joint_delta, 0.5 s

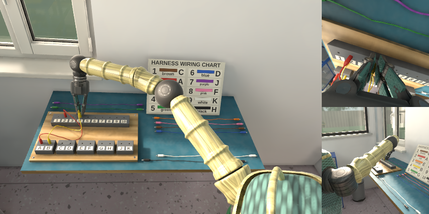R joints 109 21 46 41 -26 -95 -122, 955 -245 71, -29 37 -88, -76 -65 -2, 11. Torso joints 465. Base. Camera 204 245 931, 37 -62 -69, -81 -58 10

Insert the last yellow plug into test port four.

R496499497501498506498489 B500500500
